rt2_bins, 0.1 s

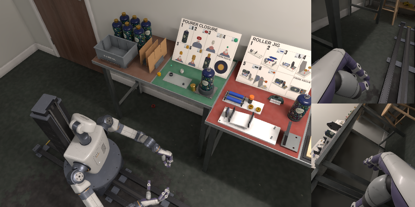R 614 -157 593, 8 99 13, 100 -7 -5, 96, tips 15 -12 123, 21 106 124, 4 106 125, -13 107 122, -28 104 102. L 608 84 358, 34 -59 -73, -87 -50 0, 0, tips 14 -38 123, 19 -49 125, 6 -43 68, -10 -41 61, -21 -40 55. Base. Camera 841 -631 2012, -24 58 -78, 95 30 -6

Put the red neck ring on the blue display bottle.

0 128 128 128 128 128 128 0 128 128 128 128 128 128 128 128 128 128 128 128 128 128 128 128 128 128 128 128 128 208 128 141 130 128 112 129 128 128 129 128 128 129 128 128 128 128 128 128
